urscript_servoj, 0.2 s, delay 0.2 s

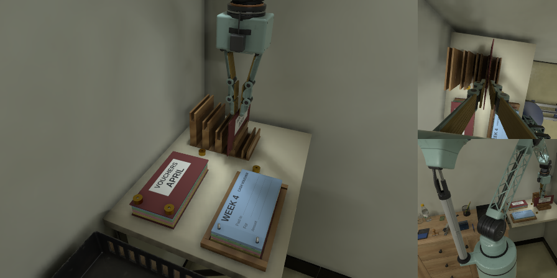R joints 46 45 92 0 43 44, 618 -606 152, 0 0 -100, -100 -1 0, 13. Torso joints 143. Camera 423 61 510, 33 -76 -57, -92 -40 1
servoj([0.7996, 0.7796, 1.6052, -0.0036, 0.7581, 0.7643])
rq_move(236)
set_torso([0.143])

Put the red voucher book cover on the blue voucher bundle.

servoj([0.7993, 0.7843, 1.6087, -0.0041, 0.7481, 0.7650])
